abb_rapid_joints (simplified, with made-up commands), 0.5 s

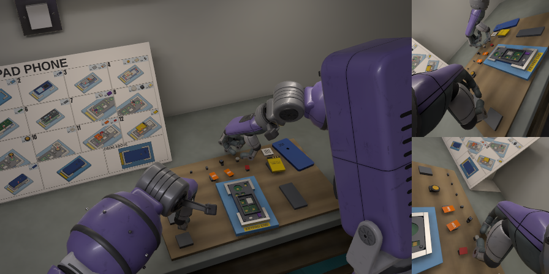R joints 136 32 -94 92 81 -57 28, 623 -23 17, 0 0 -100, 81 59 0, 3, tips 17 34 106, 18 60 107, 6 44 75, -10 40 66. L joints 147 73 -96 131 86 -63 28, 465 183 44, 0 0 -100, -83 55 0, 0, tips 18 -37 106, 19 -58 108, 7 -44 74, -10 -40 66. Torso joints 239. Base. Camera -103 397 761, 71 -32 -63, -41 -91 0
T_ROB_R: MoveAbsJ [136.3,31.5,-94.0,91.5,80.9,-57.1,28.4], v10, fine, tool0;
T_ROB_R: g_MoveTo 3.3;
T_ROB_R: Set_thumb [17.3,33.5,106.2];
T_ROB_R: Set_index [18.3,60.2,107.4];
T_ROB_R: Set_middle [6.4,43.5,74.5];
T_ROB_R: Set_ring [-10.0,40.2,66.0];
T_ROB_L: MoveAbsJ [147.4,72.8,-96.2,131.2,85.9,-62.6,28.3], v10, fine, tool0;
T_ROB_L: g_MoveTo 0.0;
T_ROB_L: Set_thumb [17.7,-36.9,106.3];
T_ROB_L: Set_index [19.0,-57.6,107.8];
T_ROB_L: Set_middle [6.7,-43.5,74.0];
T_ROB_L: Set_ring [-9.9,-40.2,65.8];
Set_torso [239.0];
Set_base [0.0,0.0,0.0];

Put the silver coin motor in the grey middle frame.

T_ROB_R: MoveAbsJ [135.8,31.2,-94.3,92.3,79.7,-56.8,29.8], v20, fine, tool0;
T_ROB_R: g_MoveTo 3.6;
T_ROB_R: Set_thumb [17.2,33.3,106.3];
T_ROB_R: Set_index [18.1,60.4,107.5];
T_ROB_R: Set_middle [6.4,43.5,74.6];
T_ROB_R: Set_ring [-9.9,40.4,66.6];
T_ROB_L: g_MoveTo 0.2;
T_ROB_L: Set_thumb [17.6,-37.0,106.3];
T_ROB_L: Set_middle [6.6,-43.6,73.3];
T_ROB_L: Set_ring [-9.9,-40.2,65.9];
Set_base [-0.1,-0.1,0.0];
